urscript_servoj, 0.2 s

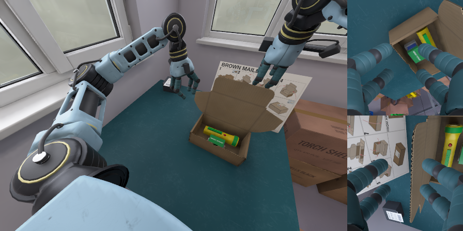R joints 121 3 -96 56 -80 89 49, 587 5 347, 40 1 -92, -92 -5 -40, 39, tips 19 -27 131, 19 28 131, -19 28 131, -19 -28 131. L joints 92 57 -66 97 -76 102 16, 481 235 254, 5 -26 -96, 88 -45 17, 29, tips 19 23 131, 19 -23 131, -19 -23 131, -19 23 131. Torso joints 574. Base. Head 35 46. Camera 120 48 535, 57 39 -72, 57 -82 0
servoj([2.1202, 0.0538, -1.6756, 0.9701, -1.3926, 1.5560, 0.8610]) # right
rq_move(166) # right
set_thumb([0.019, -0.027, 0.131]) # right
set_index([0.019, 0.028, 0.131]) # right
set_middle([-0.019, 0.028, 0.131]) # right
set_ring([-0.019, -0.028, 0.131]) # right
servoj([1.5983, 0.9919, -1.1522, 1.6927, -1.3328, 1.7838, 0.2819]) # left
rq_move(189) # left
set_thumb([0.019, 0.023, 0.131]) # left
set_index([0.019, -0.023, 0.131]) # left
set_middle([-0.019, -0.023, 0.131]) # left
set_ring([-0.019, 0.023, 0.131]) # left
set_torso([0.574])
set_base([0.000, 0.000, 0.0000])
set_head([0.6071, 0.8026])

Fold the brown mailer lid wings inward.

servoj([2.1085, -0.0321, -1.6782, 0.8478, -1.4093, 1.5381, 0.8274]) # right
servoj([1.6160, 0.8929, -1.1667, 1.5026, -1.3855, 1.7142, 0.5453]) # left
rq_move(184) # left
set_thumb([0.019, 0.024, 0.131]) # left
set_index([0.019, -0.024, 0.131]) # left
set_middle([-0.019, -0.024, 0.132]) # left
set_ring([-0.019, 0.024, 0.131]) # left
set_base([0.000, 0.000, 0.0003])
